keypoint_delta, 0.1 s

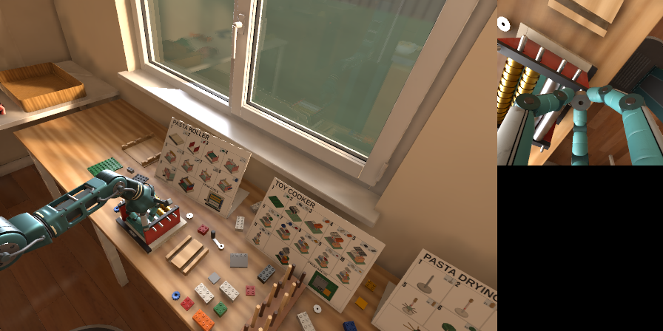R -276 776 581, 0 100 0, -62 0 -78, 19, tips 0 -17 152, 16 9 152, -15 9 152. Base. Camera 918, 6 64 76, 99 -10 0

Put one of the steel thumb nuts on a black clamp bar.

R499505500493500488512500512t501511495i487489492m511496495
